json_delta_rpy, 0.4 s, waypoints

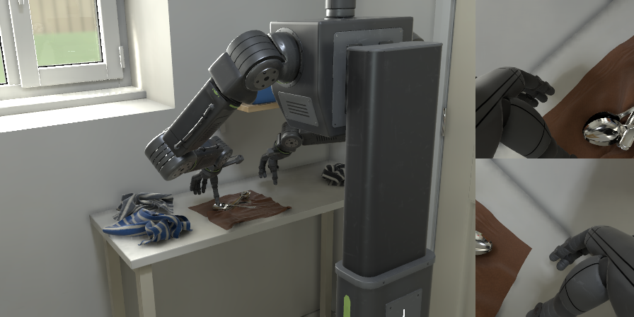R 542 -149 862, 7 0 -100, 100 1 7, 59, tips 12 3 106, 19 76 107, 5 73 107, -9 35 79, -16 30 64. L 535 85 853, 3 -5 -100, -100 0 -3, 81, tips 12 10 103, 18 -89 104, 3 -89 106, -11 -90 102, -24 -88 86. Base. Camera -798 792 1420, 82 -50 -29, -53 -85 -3

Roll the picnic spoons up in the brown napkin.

{"right": {"position": {"x": 0.0, "y": 0.2, "z": 0.0}, "grip": 1.00, "thumb": {"thumb_x": 0.0, "thumb_y": -13.8, "thumb_z": -2.9}, "index": {"index_x": -0.8, "index_y": 12.7, "index_z": -3.2}, "middle": {"middle_x": -0.7, "middle_y": 16.7, "middle_z": -2.3}, "ring": {"ring_x": -1.7, "ring_y": 53.8, "ring_z": 23.0}, "little": {"little_x": -7.1, "little_y": 55.7, "little_z": 22.7}}, "left": {"position": {"x": 0.2, "y": 0.1, "z": 0.0}, "thumb": {"thumb_x": 0.1, "thumb_y": -0.5, "thumb_z": 0.2}, "index": {"index_x": -0.2, "index_y": 0.6, "index_z": 0.2}, "middle": {"middle_x": 0.4, "middle_y": 0.6, "middle_z": 0.0}, "ring": {"ring_x": 0.1, "ring_y": 0.3, "ring_z": -0.4}, "little": {"little_x": -0.3, "little_y": 0.1, "little_z": 0.2}}}
